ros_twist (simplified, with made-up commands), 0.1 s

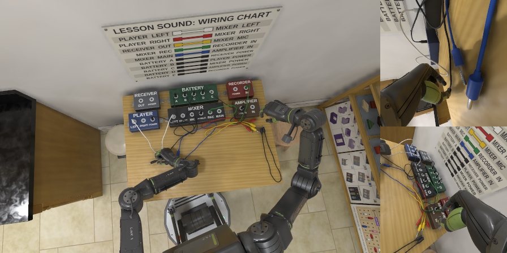R 426 -478 1074, 0 2 -100, 91 42 1, 6, tips 15 32 124, 16 62 125, 6 44 74, -10 40 66, -22 39 60. L 464 48 843, 5 79 -62, -100 4 -3, 7, tips 15 -31 125, 15 -62 126, 6 -44 75, -10 -40 66, -21 -39 60. Base. Camera 339 -86 1965, 20 -8 -98, -38 -92 0

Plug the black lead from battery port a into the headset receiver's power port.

right_twist: {linear: {x: 0.000, y: 0.000, z: 0.000}, angular: {x: 0.00, y: 0.00, z: 0.00}}
right_gripper: {position: 0.006}
right_thumb: {thumb_x: 0.000, thumb_y: 0.000, thumb_z: 0.000}
right_index: {index_x: 0.000, index_y: 0.000, index_z: 0.000}
right_middle: {middle_x: 0.000, middle_y: 0.000, middle_z: 0.000}
right_ring: {ring_x: 0.000, ring_y: 0.000, ring_z: 0.000}
right_little: {little_x: 0.000, little_y: 0.000, little_z: 0.000}
left_twist: {linear: {x: 0.008, y: -0.004, z: -0.035}, angular: {x: 0.00, y: 0.00, z: 0.00}}
left_gripper: {position: 0.007}
left_thumb: {thumb_x: 0.000, thumb_y: 0.000, thumb_z: 0.000}
left_index: {index_x: 0.000, index_y: 0.000, index_z: 0.000}
left_middle: {middle_x: 0.000, middle_y: 0.000, middle_z: 0.000}
left_ring: {ring_x: 0.000, ring_y: 0.000, ring_z: 0.000}
left_little: {little_x: 0.000, little_y: 0.000, little_z: 0.000}
cmd_vel: {linear: {x: 0.000, y: 0.000}, angular: {z: 0.00}}
